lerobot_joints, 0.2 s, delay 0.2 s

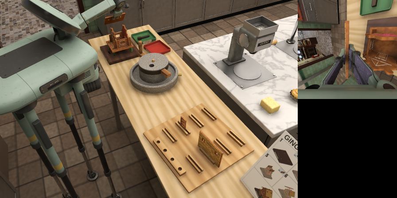R joints -73 111 72 89 112 100 12, 752 362 261, 29 62 -73, -29 -67 -68, 6. Torso joints 618. Base. Camera -289 -984 1045, 51 52 -69, 68 -73 -5
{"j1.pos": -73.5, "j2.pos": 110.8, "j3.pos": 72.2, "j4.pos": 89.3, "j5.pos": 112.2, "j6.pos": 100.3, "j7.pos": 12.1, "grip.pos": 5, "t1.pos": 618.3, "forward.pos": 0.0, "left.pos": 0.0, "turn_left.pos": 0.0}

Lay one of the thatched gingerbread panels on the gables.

{"j1.pos": -75.2, "j2.pos": 109.0, "j3.pos": 74.8, "j4.pos": 98.7, "j5.pos": 114.4, "j6.pos": 101.4, "j7.pos": 4.6, "grip.pos": 0, "t1.pos": 618.3, "forward.pos": 0.1, "left.pos": -0.2, "turn_left.pos": 0.0}
